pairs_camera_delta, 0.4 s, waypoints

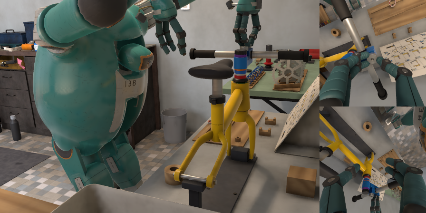R 46 -166 962, 30 87 39, -44 -24 87, 58, tips 0 -38 145, 12 37 147, -12 37 147. L 284 -208 1080, 5 95 30, 76 -23 61, 15, tips 0 17 145, 12 -16 146, -12 -15 146. Base. Camera 522, -6 -95 -30

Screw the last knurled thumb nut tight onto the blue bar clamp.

R: position x=+0 y=+0 z=+0 rotation rx=+0.1 ry=+0.4 rz=+0.3 grip=-1 thumb thumb_x=+0 thumb_y=+1 thumb_z=+0 index index_x=+0 index_y=+0 index_z=+0 middle middle_x=+0 middle_y=+0 middle_z=+0 | L: position x=+0 y=+1 z=-2 rotation rx=+2.4 ry=+49.3 rz=+15.1 grip=-14 thumb thumb_x=+0 thumb_y=-14 thumb_z=-6 index index_x=+0 index_y=+10 index_z=-3 middle middle_x=+0 middle_y=+8 middle_z=-3 | base forward=+0 left=-1 turn_left=+0.0
